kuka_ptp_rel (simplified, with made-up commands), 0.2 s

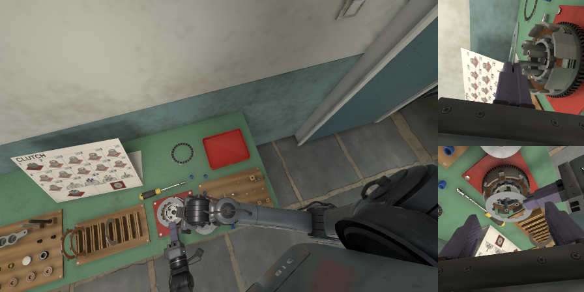R joints -9 7 -43 108 -7 -77 7, 306 45 981, 21 26 -94, -70 71 5, 94. L joints -29 8 -17 77 -3 32 86, 317 118 890, 91 -37 -20, -18 8 -98, 1. Torso joints 667. Base. Head -39 69. Camera 203 -36 1774, 28 -23 -93, -64 -77 0

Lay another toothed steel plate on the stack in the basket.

L: PTP_REL {A1 0.76, A2 -0.23, A3 -0.06, A4 -1.56, A5 -0.08, A6 0.78, A7 -0.06}
L: GRIP(0.4)
